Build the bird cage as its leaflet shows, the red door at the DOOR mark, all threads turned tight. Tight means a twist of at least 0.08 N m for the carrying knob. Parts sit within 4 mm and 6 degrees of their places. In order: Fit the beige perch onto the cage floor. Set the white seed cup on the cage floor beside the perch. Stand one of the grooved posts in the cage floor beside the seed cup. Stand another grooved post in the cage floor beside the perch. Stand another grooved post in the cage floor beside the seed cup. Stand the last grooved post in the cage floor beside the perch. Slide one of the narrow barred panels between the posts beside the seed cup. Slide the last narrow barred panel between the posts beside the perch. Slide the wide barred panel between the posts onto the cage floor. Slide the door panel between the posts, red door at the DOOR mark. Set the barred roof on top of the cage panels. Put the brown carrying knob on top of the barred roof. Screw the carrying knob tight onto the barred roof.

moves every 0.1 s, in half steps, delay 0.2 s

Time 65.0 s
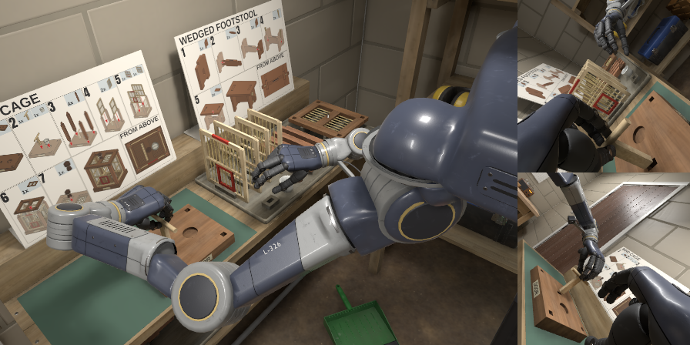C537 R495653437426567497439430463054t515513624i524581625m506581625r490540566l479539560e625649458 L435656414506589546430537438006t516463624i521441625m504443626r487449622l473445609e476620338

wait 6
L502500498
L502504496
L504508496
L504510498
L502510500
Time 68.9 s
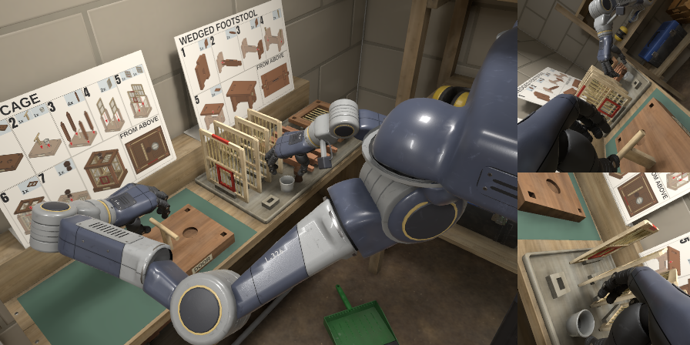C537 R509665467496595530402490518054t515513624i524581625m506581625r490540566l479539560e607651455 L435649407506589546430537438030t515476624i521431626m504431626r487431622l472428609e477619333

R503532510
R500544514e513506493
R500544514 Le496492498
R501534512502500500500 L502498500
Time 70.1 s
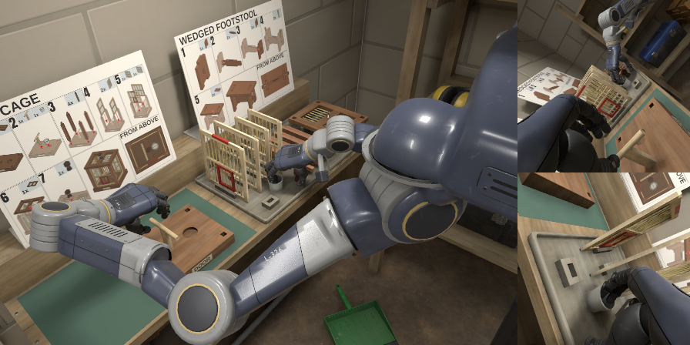C537 R508677471496595531402490518054t515513624i524581625m506581625r490540566l479539560e611653451 L435649407506589546430537438030t515476624i521431626m504431626r487431622l472428609e476618333

R503470490
R505464489
R505462489498500500500
R503466490
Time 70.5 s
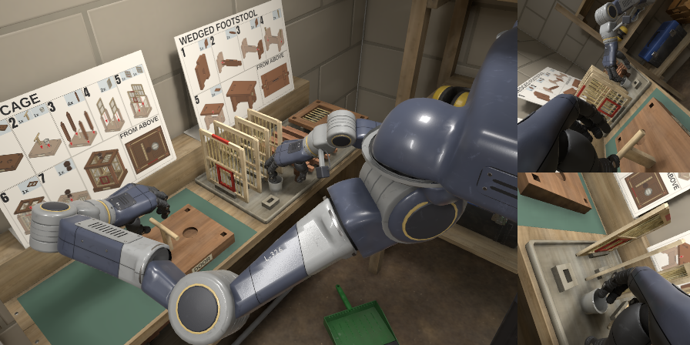C537 R508671469496595531402490518054t515513624i524581625m506581625r490540566l479539560e610652453 L435649407506589546430537438030t515476624i521431626m504431626r487431622l472428609e476618333

R503474492
R502484496
hold
R504498500
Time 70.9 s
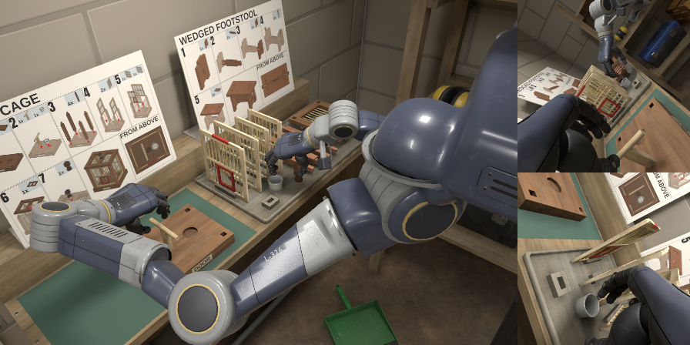C537 R509665467496595530402490518054t515513624i524581625m506581625r490540566l479539560e607651455 L435649407506589546430537438030t515476624i521431626m504431626r487431622l472428609e476618333

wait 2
R502500500502492502500
R502500500504484502500
R502500500506474501500
R502500500508464501500e520494516
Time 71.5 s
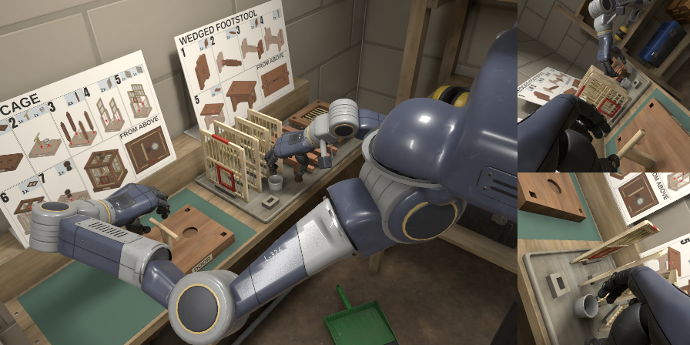C537 R509665467495595531402490516054t515513624i524581625m506581625r490540566l479539560e608651455 L435649407506589546430537438030t515476624i521431626m504431626r487431622l472428609e476618333

R500500502510454503500
R500500504510448503500
R502502504510448503500
R502502504512448503500
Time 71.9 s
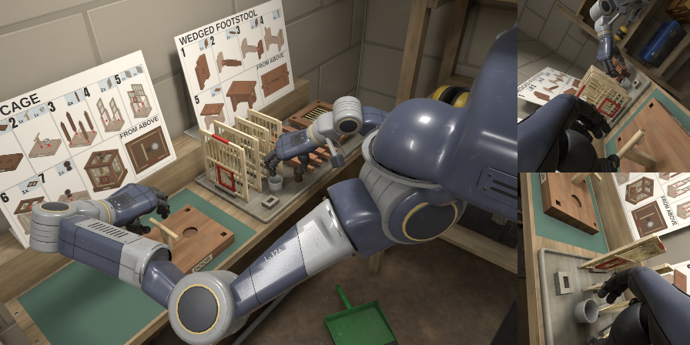C537 R508665467485593534401489489054t515513624i524581625m506581625r490540566l479539560e612650458 L435649407506589546430537438030t515476624i521431626m504431626r487431622l472428609e476618333

R502502504512446503500
R500502504510448503500
R500500502510452503500
R500500502508458503500
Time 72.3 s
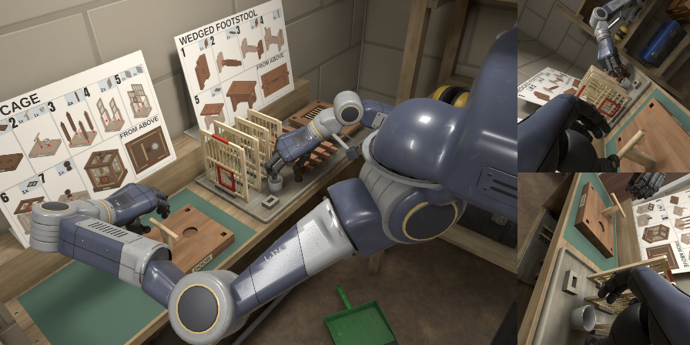C537 R507666468470590533414489450054t515513624i524581625m506581625r490540566l479539560e617645465 L435649407506589546430537438030t515476624i521431626m504431626r487431622l472428609e476618333

R502500502506470503500
R502500500504480502500e496484518
R502500498502488500500
hold
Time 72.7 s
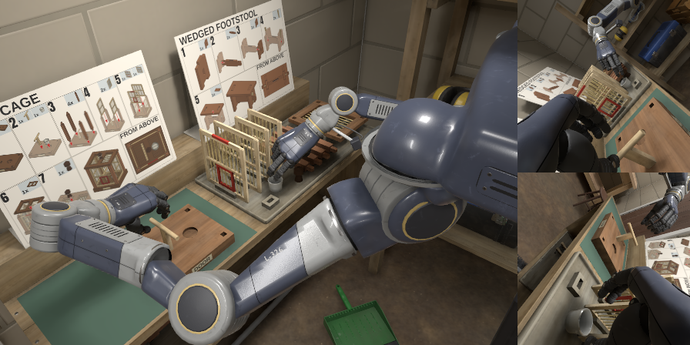C537 R506666469459587527433492426054t515513624i524581625m506581625r490540566l479539560e617640472 L435649407506589546430537438030t515476624i521431626m504431626r487431622l472428609e476618333

hold
hold
R498510504
R491524507502502502500
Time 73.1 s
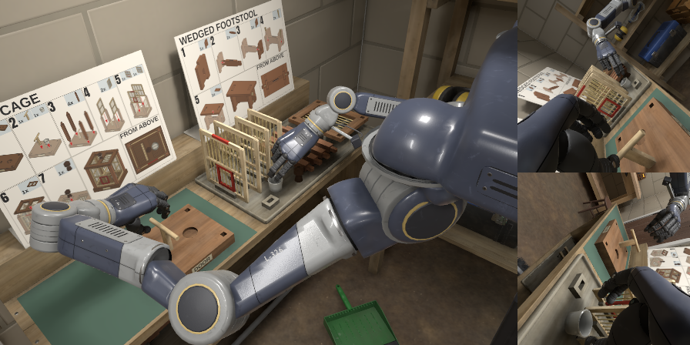C537 R506666468458587526437492422054t515513624i524581625m506581625r490540566l479539560e617639473 L435649407506589546430537438030t515476624i521431626m504431626r487431622l472428609e476618333

R485536508
R483542510
R485536510
R489524507
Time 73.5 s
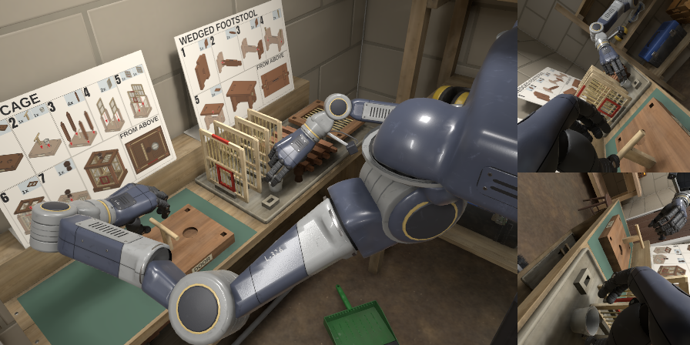C537 R503672470457586527437492423054t515513624i524581625m506581625r490540566l479539560e615640472 L435649407506589546430537438030t515476624i521431626m504431626r487431622l472428609e476618333

R496512504
hold
hold
R504498500
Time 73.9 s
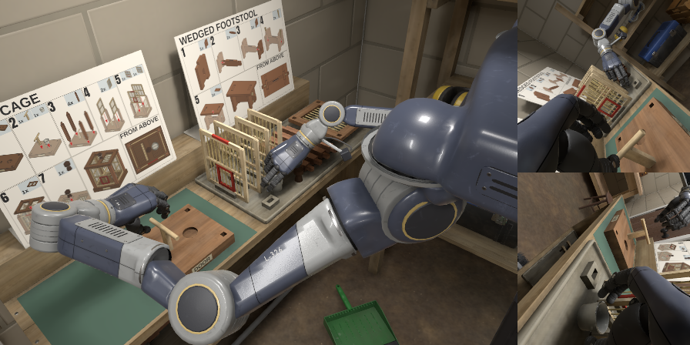C537 R501677472457586527437492423054t515513624i524581625m506581625r490540566l479539560e613641471 L435649407506589546430537438030t515476624i521431626m504431626r487431622l472428609e476618333

Rt500505500i500496500m500496500
Rt500506500i500495500m500495500
Ri500495500m500495500
Rt500504500i500495500m500495500
Rt500504500i500495500m500495500
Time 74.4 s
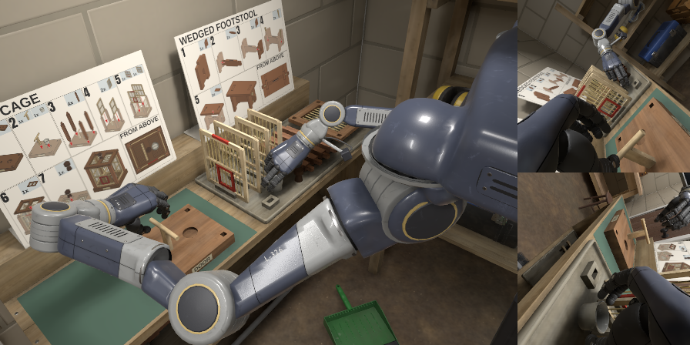C537 R501677472457586527437492423047t515516624i524578625m506578625r490540566l479539560e613641471 L435649407506589546430537438030t515476624i521431626m504431626r487431622l472428609e476618333

Ri500495500m500495500
Rt500504500i500495500m500495500
Rt500499500i500495500m500501500
Rt500502500i500499500m500499500
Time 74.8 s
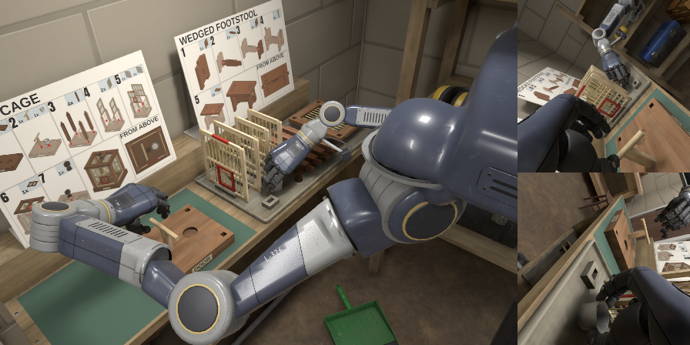C537 R501677472457586527437492423038t515520624i524572625m506573625r490540566l479539560e613641471 L435649407506589546430537438030t515476624i521431626m504431626r487431622l472428609e476618333

Rt500507499i499498499m500497499r500500498l500500499
Rt501512498i499497499m500495499r500500497l501500497
Rt501512498i499495499m500495499
Rt501512498i500494499m500494498r500500497l501500497
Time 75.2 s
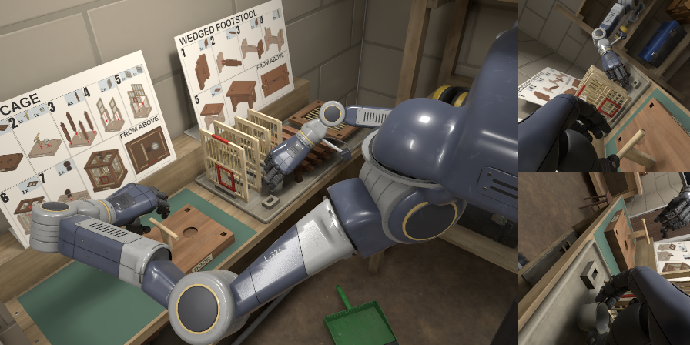C537 R501677472457586527437492423037t515520625i524571626m506572625r490540566l479539560e613641471 L435649407506589546430537438030t515476624i521431626m504431626r487431622l472428609e476618333

Ri500493499m500493498r500500497l501500497
hold
Rr500500497l500500498
Rl500500498
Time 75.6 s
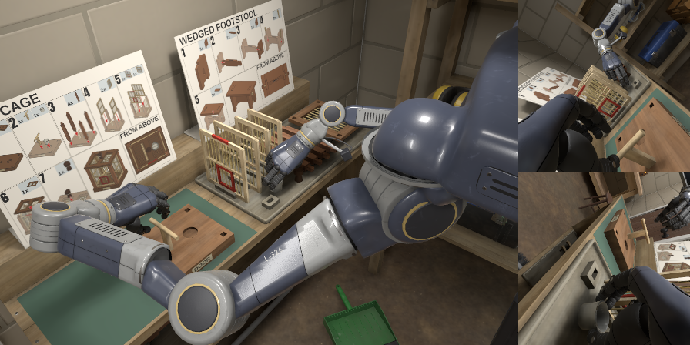C537 R501677472457586527437492423035t515521624i524571625m506571625r490540562l480539556e613641471 L435649407506589546430537438030t515476624i521431626m504431626r487431622l472428609e476618333

Rr499500498l501499500
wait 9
R509486491 L504496486498492498500
R516470484 L504494470499484492500
R523454473 L504488448502472486500
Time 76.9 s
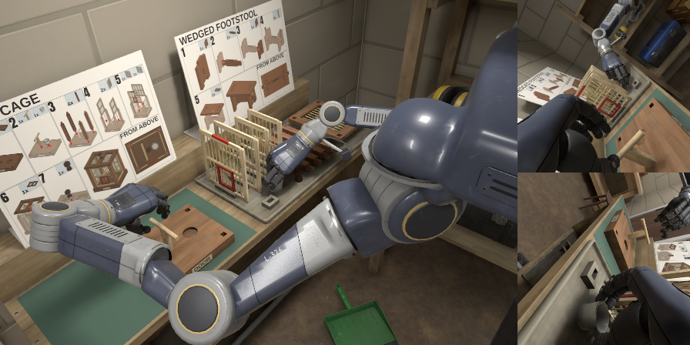C537 R501677472457586527437492423035t515521624i524570626m506571625r490540559l480538554e613641471 L435649407506589546431537438030t515476624i521431626m504431626r487431622l472428609e476618333

R523446462 L504486430502462482500
R499452439500502500500e489494509 L504486416501454478500
R471466420 L505484410501450476500
R448480409500502500500 L502486416501452476500e561530443
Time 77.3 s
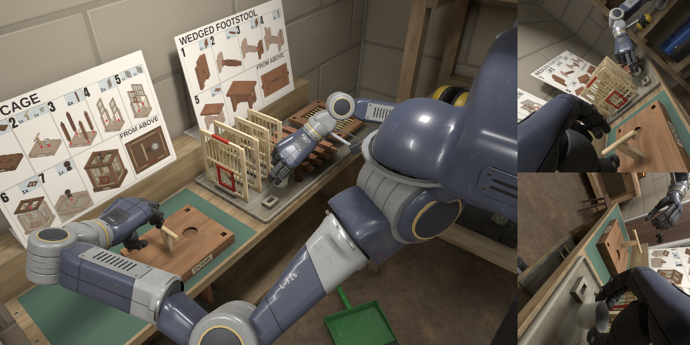C537 R504667465457586527436492423035t515521624i524570626m506571625r490540559l480538554e616641471 L435646394505588547452544424030t515476624i521431626m504431626r487431622l472428609e483624322

R434490408 L503488426502458480500e554522456
R423496416500504502500 L504490446502468484500e542516471
R416498426500504502500 L504492464501480490500
R407500439500504502500 L504496482498490496500
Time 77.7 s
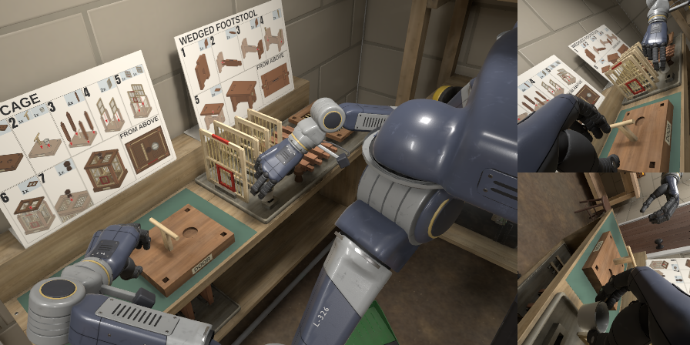C537 R492663445458586528435493424035t515521624i524570626m506571625r490540559l480538554e603639472 L435644377502587550489550414030t515476624i521431626m504431626r487431622l472428609e497631310

R397502452500504502500
R392504463500506502500 L502498500500500500500
R393504469500506502500
R403504472
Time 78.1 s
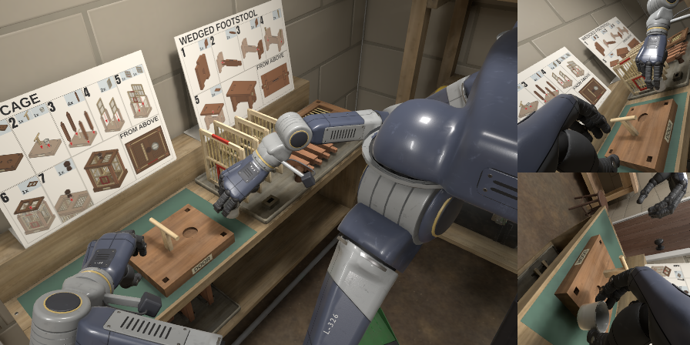C537 R470664432459586529433493426035t515521624i524570626m506571625r490540559l480538554e581633467 L435643373502587549497550413030t515476624i521431626m504431626r487431622l472428609e501633307

R418508478500504502500
R445516487
R472522497
R492516503
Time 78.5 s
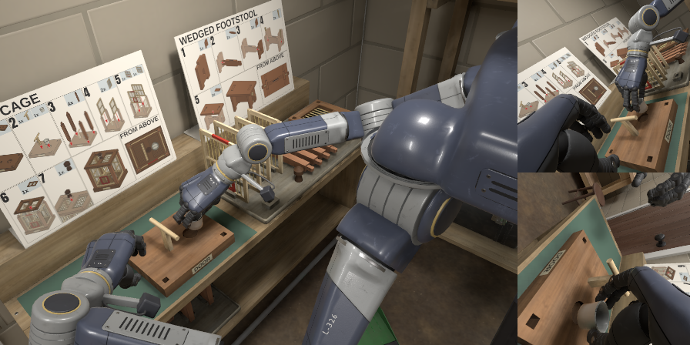C537 R449666426460587530430493429035t515521624i524570626m506571625r490540559l480538554e562624457 L435643373502587550497550413030t515476624i521431626m504431626r487431622l472428609e500633307

hold
R504500502500500502500
hold
hold
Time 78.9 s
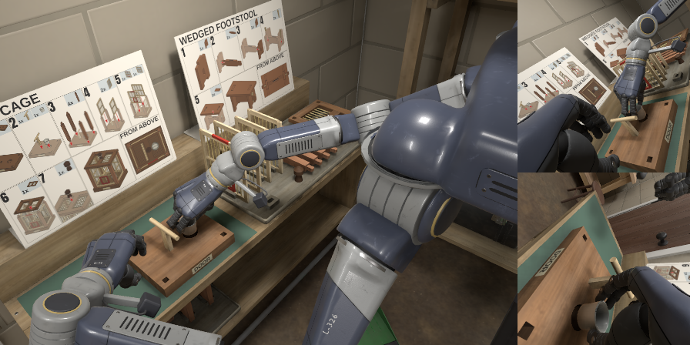C537 R447669426460586530430492429035t515521624i524570626m506571625r490540559l480538554e559623453 L435643373502587550496550413030t515476624i521431626m504431626r487431622l472428609e501633307

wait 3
R504500500
R504504500
R504508500
R504510500
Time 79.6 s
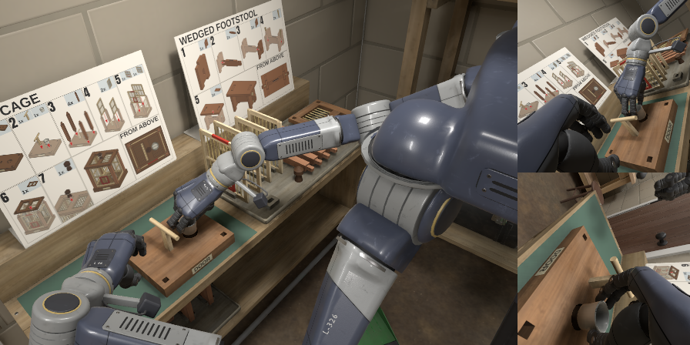C537 R447669426459586530430492429035t515521624i524570626m506571625r490540559l480538554e559623453 L435643373502587550496550413030t515476624i521431626m504431626r487431622l472428609e500633307

R504510500e496496500
R504508498
R502506500
hold
